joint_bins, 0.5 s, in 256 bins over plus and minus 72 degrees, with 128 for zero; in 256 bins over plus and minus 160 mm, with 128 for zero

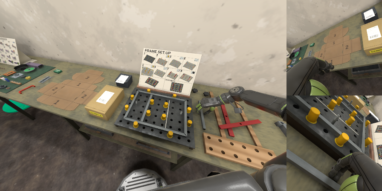R joints 81 79 -108 72 139 -59 -94, 409 -484 836, 0 0 -100, 43 90 0, 25, tips 15 26 124, 24 67 126, 7 67 125, -10 40 66, -21 39 60. L joints 73 108 -34 120 104 -86 19, 302 430 1179, 0 0 -100, -100 0 0, 96, tips 15 12 123, 21 -106 124, 4 -106 125, -13 -107 122, -28 -104 102. Torso joints 419. Base. Head -10 45. Camera 100 -15 1390, 70 -12 -71, -18 -98 0

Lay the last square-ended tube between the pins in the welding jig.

128 128 128 128 128 128 128 23 128 131 128 128 121 128 128 122 128 128 128 128 128 128 128 128 128 128 128 128 128 128 255 128 128 128 128 128 128 128 128 128 128 128 128 128 128 128 128 128 128 128 128 128
